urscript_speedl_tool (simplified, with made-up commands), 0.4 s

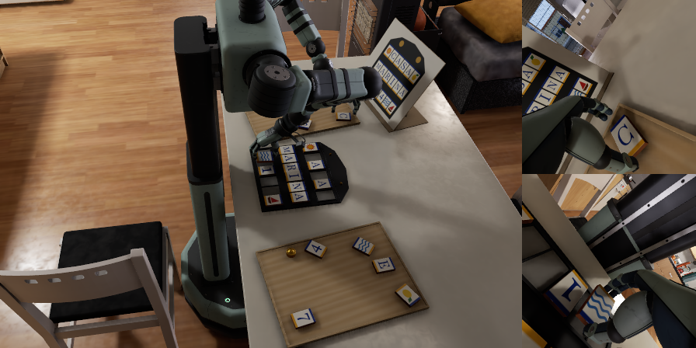R 16 1124 1146, -8 99 8, -99 -7 -13, 51, tips 13 7 105, 20 71 106, 5 71 105, -8 36 47. L 317 1126 1388, -1 100 -1, -100 -1 5, 67, tips 13 0 105, 20 -79 105, 5 -79 105, -8 -34 56. Base. Camera 1170, 0 73 69, 100 0 0

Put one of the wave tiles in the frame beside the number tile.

right: speedl(in_tool([-0.008, 0.000, 0.012, 0.00, 0.00, -0.04]), a=5)
right: rq_move(140)
right: set_thumb([0.000, 0.000, 0.000])
right: set_index([0.000, 0.000, 0.000])
right: set_middle([0.000, 0.000, 0.000])
right: set_ring([0.000, 0.000, 0.000])
left: speedl(in_tool([0.000, 0.000, 0.000, 0.00, 0.00, 0.00]), a=5)
left: rq_move(41)
left: set_thumb([0.000, 0.000, 0.000])
left: set_index([0.000, 0.000, 0.000])
left: set_middle([0.000, 0.000, 0.000])
left: set_ring([0.000, 0.000, 0.000])
set_base([0.000, 0.000, 0.000])
